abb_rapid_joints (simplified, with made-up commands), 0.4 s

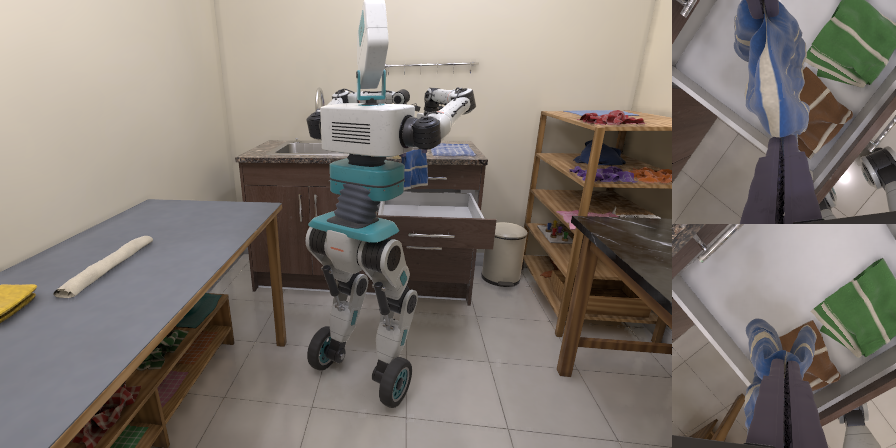R joints 107 5 -102 57 -65 87 68, 547 -1 992, -4 12 -99, -31 -94 -10, 2. L joints 105 21 -88 108 95 -94 70, 414 43 992, 19 4 -98, -30 -95 -9, 3. Torso joints 327. Base. Camera -1263 -846 1351, 74 57 -35, 60 -80 -2
T_ROB_R: MoveAbsJ [106.7,5.2,-101.6,56.7,-64.7,87.0,67.9], v10, fine, tool0;
T_ROB_R: g_MoveTo 2.4;
T_ROB_L: MoveAbsJ [104.9,20.7,-88.0,108.4,94.7,-94.1,69.5], v10, fine, tool0;
T_ROB_L: g_MoveTo 2.5;
Set_torso [326.6];
Set_base [0.0,0.0,0.0];

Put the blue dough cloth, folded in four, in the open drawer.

T_ROB_R: MoveAbsJ [104.3,7.1,-103.5,60.5,-67.2,77.8,80.7], v100, fine, tool0;
T_ROB_L: MoveAbsJ [101.5,26.2,-91.5,109.5,88.0,-91.8,52.0], v150, fine, tool0;
T_ROB_L: g_MoveTo 0.0;
Set_base [-0.2,0.0,0.0];
